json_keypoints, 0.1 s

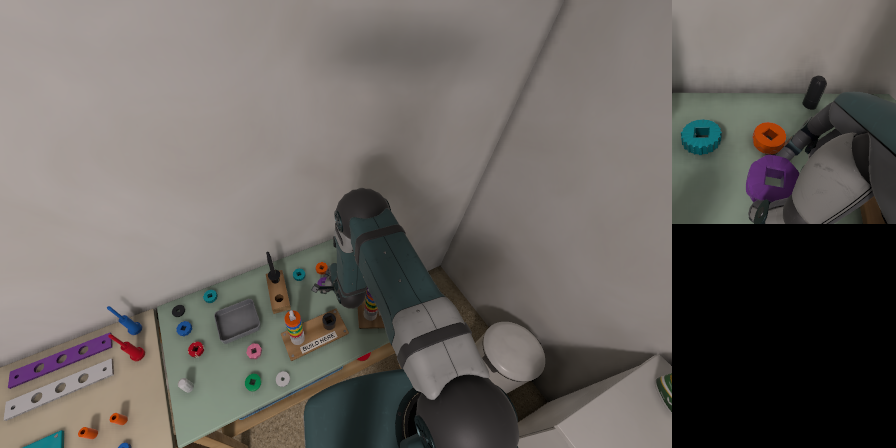R 557 136 62, 14 42 -90, 95 -32 0, 25, tips 15 19 124, 15 74 125, 7 44 68. Base. Camera 16 164 1055, 62 -8 -78, -12 -99 0
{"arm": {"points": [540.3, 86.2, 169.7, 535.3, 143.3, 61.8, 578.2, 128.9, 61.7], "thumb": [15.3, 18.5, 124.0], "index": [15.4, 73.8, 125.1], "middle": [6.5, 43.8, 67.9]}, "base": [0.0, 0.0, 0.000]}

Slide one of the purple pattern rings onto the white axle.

{"arm": {"points": [518.1, 102.7, 214.6, 517.8, 157.5, 106.7, 546.9, 149.1, 106.6], "thumb": [16.1, 29.0, 122.2], "index": [16.5, 63.4, 123.2], "middle": [6.5, 43.8, 64.9]}, "base": [0.0, 0.0, -0.001]}
